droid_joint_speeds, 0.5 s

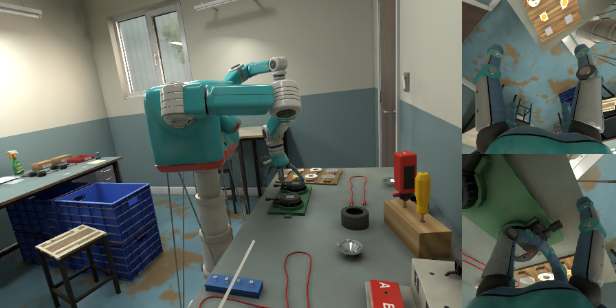R joints 91 6 -101 97 -103 65 -156, 303 54 49, 10 -1 -100, 3 100 -1, 0, tips 0 -5 111, 75 0 122, 0 3 111, -79 0 120. L joints 78 104 -62 128 -68 91 -47, 314 395 319, -1 0 -100, 0 -100 0, 126, tips 0 73 123, 73 0 123, 0 -73 123, -73 0 123. Torso joints 512. Base. Camera 366 -1066 453, -22 95 -23, 97 20 -13

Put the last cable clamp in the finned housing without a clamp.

[0.09, 0.40, 0.12, 0.43, 0.11, 0.17, 0.85, 0.65, 0.000, -0.056, 0.006, 0.037, 0.000, -0.021, 0.000, 0.067, 0.009, -0.041, 0.000, -0.026, 0.00, 0.00, 0.00, 0.00, 0.00, 0.00, 0.00, 0.00, 0.000, 0.000, 0.000, 0.000, 0.000, 0.000, 0.000, 0.000, 0.000, 0.000, 0.000, 0.000, 0.000, 0.000, 0.000, 0.000]
